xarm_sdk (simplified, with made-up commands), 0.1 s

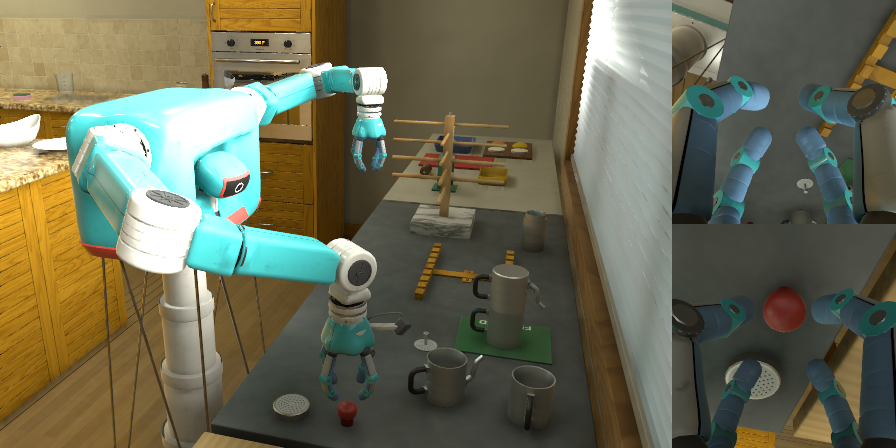R 476 -321 75, 1 0 -100, -46 -89 -1, 49, tips 0 -32 123, 31 0 123, 0 31 123, -31 0 123. L 347 360 271, 1 0 -100, 41 91 0, 29, tips 0 21 123, 21 0 123, 0 -21 123, -21 0 124. Base. Camera 701 -1178 664, -26 91 -33, 96 28 0
right.set_servo_cartesian([476.3, -321.1, 74.6, -179.6, -0.2, -27.3])
right.set_gripper_position(333)
right.move_thumb(0.0, -31.6, 123.2)
right.move_index(31.2, 0.0, 123.3)
right.move_middle(0.0, 31.2, 123.3)
right.move_ring(-31.2, 0.0, 123.3)
left.set_servo_cartesian([347.1, 360.1, 271.2, 179.8, 0.3, 155.9])
left.set_gripper_position(197)
left.move_thumb(0.0, 21.3, 123.2)
left.move_index(21.4, 0.0, 123.0)
left.move_middle(0.0, -21.3, 123.2)
left.move_ring(-21.2, 0.0, 123.5)
base.move(0.0, 0.0, 0.0)

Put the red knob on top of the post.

right.set_servo_cartesian([475.7, -321.6, 54.2, -180.1, -0.2, -27.2])
right.set_gripper_position(334)
right.move_thumb(0.0, -31.5, 123.5)
right.move_index(31.6, 0.0, 123.4)
right.move_middle(0.0, 31.5, 123.4)
right.move_ring(-31.6, 0.0, 123.4)
left.set_servo_cartesian([347.3, 360.0, 271.2, 179.8, 0.3, 155.9])
left.set_gripper_position(195)
left.move_thumb(0.0, 20.9, 123.4)
left.move_index(21.5, 0.0, 123.0)
left.move_middle(0.0, -21.4, 123.2)
left.move_ring(-21.3, 0.0, 123.5)
base.move(0.1, 0.0, 0.0)
